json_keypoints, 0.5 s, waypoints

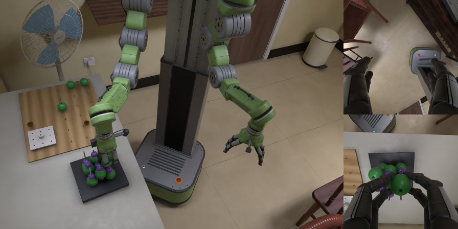R 589 -84 990, 0 0 -100, 66 75 0, 22, tips 19 -19 146, 18 19 146, -18 19 145, -18 -19 146. L 334 412 987, 0 0 -100, 0 -100 0, 126, tips 18 74 147, 18 -74 147, -18 -74 147, -18 74 147. Base. Camera 1144 318 1993, -65 -19 -74, -37 93 8
{"right": {"points": [589.3, -83.8, 1110.5, 575.2, -99.8, 990.5, 603.3, -68.1, 990.5], "thumb": [18.7, -19.3, 145.8], "index": [18.4, 19.0, 145.5], "middle": [-18.4, 18.9, 145.4], "ring": [-18.4, -19.3, 145.6]}, "left": {"points": [333.8, 411.5, 1106.8, 333.6, 338.5, 986.8, 333.7, 484.6, 986.9], "thumb": [18.4, 74.0, 146.6], "index": [18.4, -74.1, 146.5], "middle": [-18.4, -74.1, 146.5], "ring": [-18.4, 74.1, 146.5]}, "base": [0.0, 0.0, 0.000]}

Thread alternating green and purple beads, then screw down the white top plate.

{"right": {"points": [589.1, -83.4, 1077.0, 580.1, -93.7, 957.0, 598.3, -73.2, 957.0], "thumb": [17.7, -10.2, 142.8], "index": [19.4, 5.2, 140.3], "middle": [-17.4, 6.2, 140.8], "ring": [-17.4, -5.3, 140.8]}, "left": {"points": [333.8, 411.4, 1106.8, 333.6, 338.6, 986.6, 333.7, 484.7, 986.9]}, "base": [0.0, 0.2, 0.000]}
